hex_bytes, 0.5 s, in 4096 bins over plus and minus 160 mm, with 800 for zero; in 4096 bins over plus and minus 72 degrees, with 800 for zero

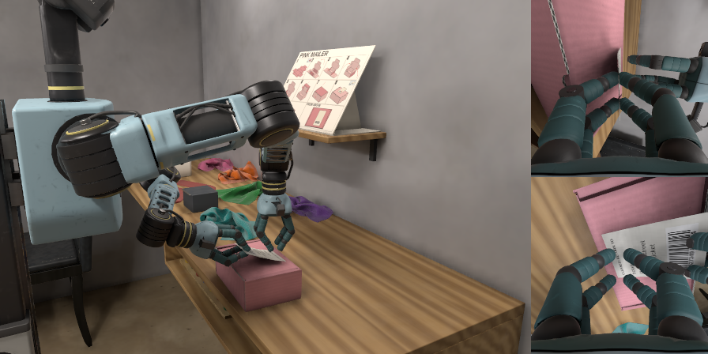R 20 413 994, 0 100 0, -98 0 -18, 8, tips 19 -12 131, 19 12 131, -19 12 131, -19 -12 131. L -61 409 957, 83 39 39, 35 -92 17, 0, tips 19 5 130, 19 -7 130, -19 -5 130, -19 6 130. Base. Camera 528, 0 24 97, 100 0 0

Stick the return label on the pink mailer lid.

81B85E91A800800800EE68008008008008008008008008008008008007FD79B806800800800FFF800800800800800800800800800800800800800800800
